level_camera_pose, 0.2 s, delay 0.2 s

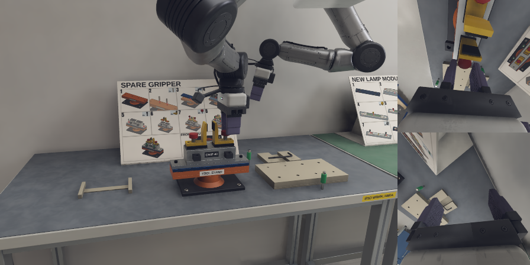R 219 183 1135, -22 97 5, 20 0 98, 94. L 90 226 809, 1 100 0, -23 1 97, 30. Base. Camera 392, 0 28 96, 100 0 0
R555546534478597505520500598094 L523556452501600500477501597030 B500500500

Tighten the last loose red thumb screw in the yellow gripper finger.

L521557454500600500414500552000
